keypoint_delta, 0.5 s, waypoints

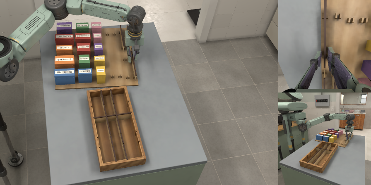R 67 1214 1247, 0 100 0, -99 0 -14, 18. Base. Camera 2136, 6 76 64, 100 -8 0

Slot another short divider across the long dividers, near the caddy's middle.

R500500500482500497518499502 B500500500
